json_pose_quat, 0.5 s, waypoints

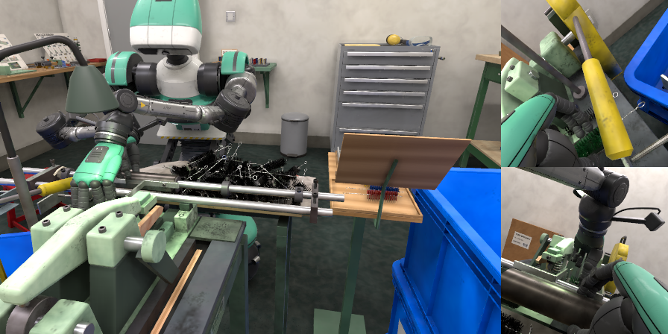R 638 14 765, 60 37 -71, 78 -8 63, 42, tips 15 20 124, 24 73 125, 7 79 125, -10 41 61, -21 40 55. L 790 17 758, 0 1 -100, -99 12 0, 28, tips 15 -25 124, 24 -69 125, 7 -68 125, -10 -40 66, -21 -39 60. Base. Camera 1318 376 1092, -92 -10 -39, -10 99 -1
{"right": {"position": [0.638, 0.014, 0.765], "rotation": [0.101, 0.633, 0.672, 0.370], "gripper": 0.042, "thumb": [0.015, 0.020, 0.124], "index": [0.024, 0.073, 0.125], "middle": [0.007, 0.079, 0.125], "ring": [-0.010, 0.041, 0.061], "little": [-0.021, 0.040, 0.055]}, "left": {"position": [0.790, 0.017, 0.758], "rotation": [0.003, -0.665, 0.747, 0.003], "gripper": 0.028, "thumb": [0.015, -0.025, 0.124], "index": [0.024, -0.069, 0.125], "middle": [0.007, -0.068, 0.125], "ring": [-0.010, -0.040, 0.066], "little": [-0.021, -0.039, 0.060]}, "base": [0.000, 0.000, 0.000]}

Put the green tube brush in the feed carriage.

{"right": {"position": [0.639, 0.013, 0.761], "rotation": [0.094, 0.638, 0.673, 0.362], "gripper": 0.027, "thumb": [0.016, 0.026, 0.123], "index": [0.023, 0.071, 0.124], "middle": [0.007, 0.077, 0.125]}, "left": {"position": [0.792, 0.018, 0.756], "rotation": [-0.002, -0.668, 0.744, 0.000], "gripper": 0.009, "thumb": [0.015, -0.033, 0.123], "index": [0.023, -0.064, 0.124], "middle": [0.007, -0.064, 0.124], "ring": [-0.010, -0.040, 0.061], "little": [-0.021, -0.039, 0.057]}}
